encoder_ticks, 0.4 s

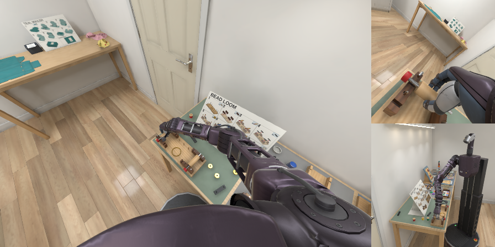R joints 48 12 -81 66 35 -39 30, 528 59 77, -1 2 -100, 81 59 0, 22, tips 12 21 104, 20 56 106, 5 56 105, -8 36 47, -18 35 43. Torso joints 837. Base. Head -8 55. Camera 123 -12 748, 57 -8 -82, -14 -99 0
2594,2189,1131,2798,2445,1604,2386,22,12,21,104,20,56,106,5,56,105,-8,36,47,-18,35,43,837,0,0,2048,1956,2673

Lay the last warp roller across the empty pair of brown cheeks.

2588,2179,1130,2773,2445,1620,2380,7,14,40,99,18,43,102,5,50,103,-8,36,46,-18,35,43,837,0,0,2048,1955,2672
